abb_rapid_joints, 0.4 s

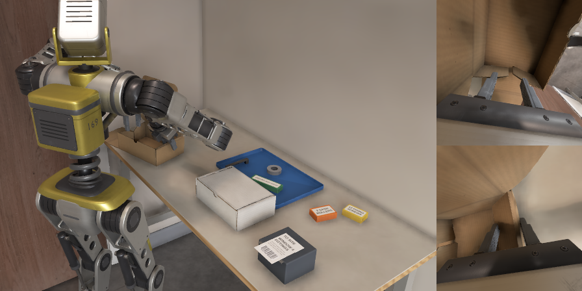R joints 46 25 -78 111 21 -90 97, 422 -51 60, 50 -1 -87, -29 -94 -16, 45. L joints 94 30 -120 88 94 -62 -51, 475 152 82, 1 0 -100, -95 31 -1, 49. Torso joints 460. Base. Camera -962 -825 865, 82 33 -46, 38 -93 1
T_ROB_R: MoveAbsJ [46.1,24.8,-77.8,111.0,21.2,-90.5,97.2], vmax, fine, tool0;
T_ROB_R: g_MoveTo 44.6;
T_ROB_L: MoveAbsJ [94.1,29.7,-120.0,88.4,94.4,-62.1,-51.4], vmax, fine, tool0;
T_ROB_L: g_MoveTo 49.1;
Set_torso [460.2];
Set_base [0.0,0.0,0.0];

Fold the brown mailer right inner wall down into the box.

T_ROB_R: MoveAbsJ [48.2,21.6,-82.8,105.1,18.6,-95.0,96.2], vmax, fine, tool0;
T_ROB_R: g_MoveTo 28.1;
T_ROB_L: MoveAbsJ [93.1,29.2,-120.3,87.7,94.5,-61.8,-51.6], vmax, fine, tool0;
T_ROB_L: g_MoveTo 48.4;
Set_torso [459.0];
Set_base [-0.1,-0.1,0.0];
